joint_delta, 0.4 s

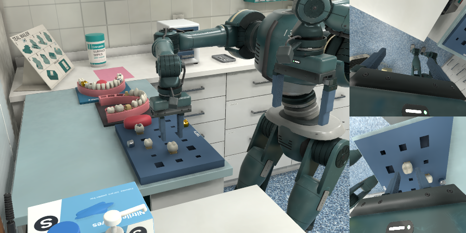R joints 89 14 -91 79 -90 89 -13, 500 -22 81, 0 0 -100, 98 -20 0, 41. L joints 122 67 -97 108 -71 107 -137, 391 329 251, 0 0 -100, 0 -100 0, 110. Torso joints 421. Base. Camera 953 765 530, -47 -79 -40, -85 52 -3

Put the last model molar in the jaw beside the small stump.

R477499487498482478499500
